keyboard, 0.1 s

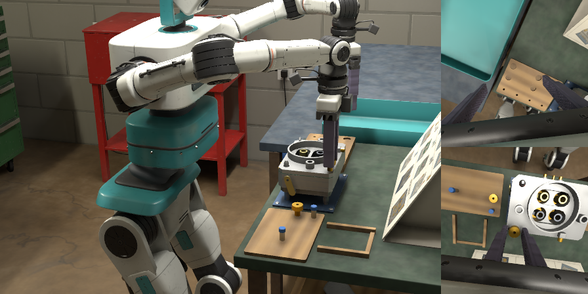R 233 666 1524, 0 100 0, 32 0 95, 32. L 317 646 1900, 0 100 0, 26 0 -97, 128. Base. Camera 794, -1 38 92, 100 4 0

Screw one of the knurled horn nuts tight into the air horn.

R> d1 q11
